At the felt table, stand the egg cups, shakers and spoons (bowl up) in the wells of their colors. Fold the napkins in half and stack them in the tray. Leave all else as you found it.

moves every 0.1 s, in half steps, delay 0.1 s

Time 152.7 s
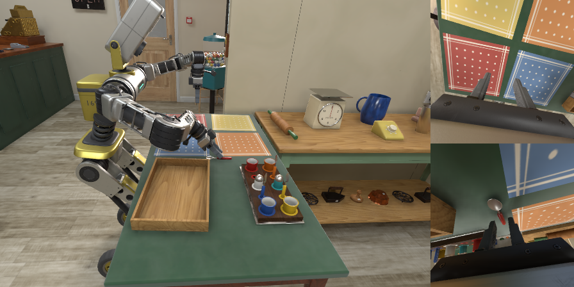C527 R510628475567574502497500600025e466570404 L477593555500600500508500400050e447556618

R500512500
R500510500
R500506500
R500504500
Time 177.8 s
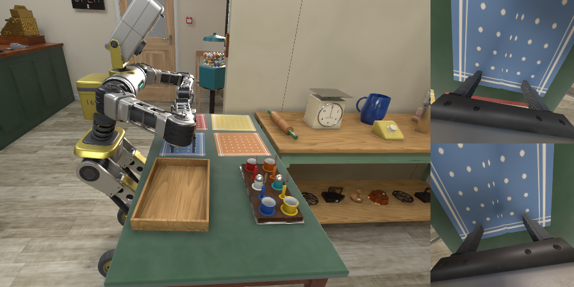C527 R466632487500600499600500506085e473572416 L463632534501600500400501494086e457579606

R500502500
L500502500
R500502500 L500504500
R500502500 L500506500
R500504500
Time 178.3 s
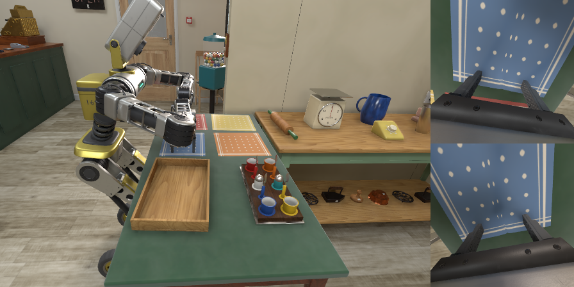C527 R466632487500600499600500506085e473573416 L463633534501600500400501494086e457579606

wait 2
L500504500
R500504500
L500504500500500500500
R500504500500500500496 L500504500500500500495
hold
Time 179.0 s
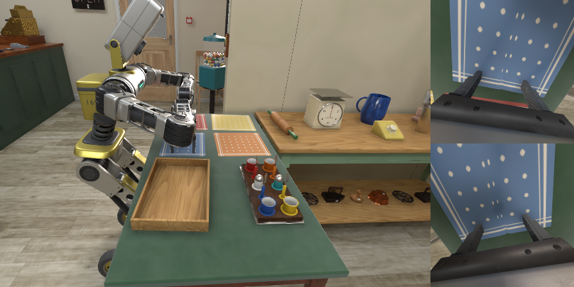C527 R466633487500600499600500506084e473573416 L463633534500600500400500494086e457579606

hold
hold
R500504500500500500496 L500504500500500500496
hold
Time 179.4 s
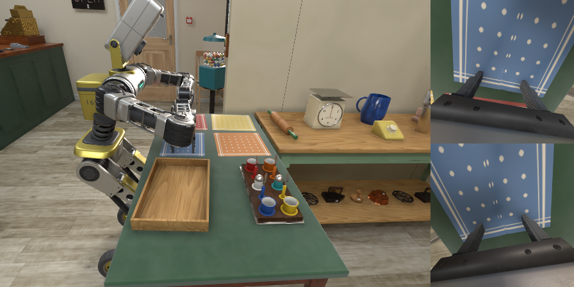C527 R466633487500600500600500506077e473573416 L463633534500600500400500494077e457579606

hold
hold
R500504500500500500496 L500502500500500500496
hold
L500504500
